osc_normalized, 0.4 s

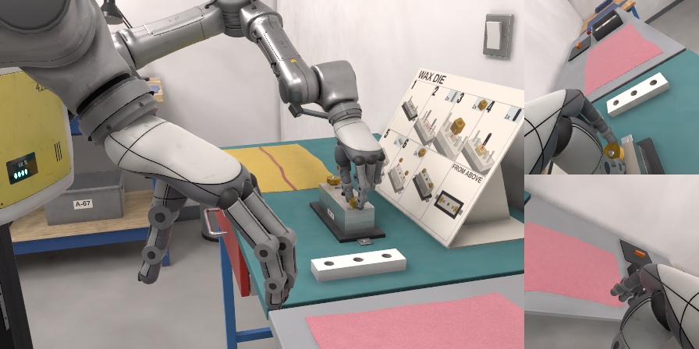R 600 -402 1052, 0 0 -100, 100 -5 0, 104, tips 9 -10 133, 25 112 135, 7 113 135, -11 113 131. L 687 144 923, 0 0 -100, -59 81 0, 10, tips 16 -32 134, 17 -68 135, 7 -48 68, -11 -46 60. Base. Camera 749 -801 1278, -23 92 -31, 97 23 -4

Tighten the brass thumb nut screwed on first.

[0.001, 0.002, 0.000, 0.000, 0.000, 0.000, -1.00, 0.000, 0.000, 0.000, 0.000, 0.000, 0.000, 0.000, 0.000, 0.000, 0.000, 0.000, 0.000, -0.012, -0.014, 0.006, -0.002, 0.003, -0.007, 1.00, -0.012, 0.074, 0.048, -0.021, -0.076, 0.057, 0.000, 0.000, 0.000, 0.000, 0.000, 0.000, 0.002, 0.001, 0.001]
